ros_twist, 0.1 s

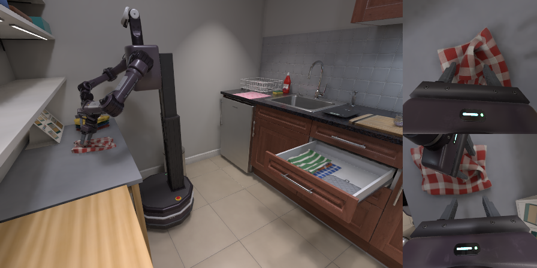R 463 -93 890, 15 41 -90, 99 -6 14, 60. L 479 21 826, 43 -5 -90, -43 -89 -16, 65. Base. Camera 244 1408 1356, -37 -84 -39, -91 41 -2

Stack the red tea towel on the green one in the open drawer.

right_twist: {linear: {x: 0.000, y: 0.000, z: 0.000}, angular: {x: 0.00, y: 0.00, z: 0.00}}
right_gripper: {position: 0.060}
left_twist: {linear: {x: 0.000, y: 0.000, z: 0.000}, angular: {x: 0.00, y: 0.00, z: 0.00}}
left_gripper: {position: 0.042}
cmd_vel: {linear: {x: 0.000, y: 0.000}, angular: {z: 0.00}}
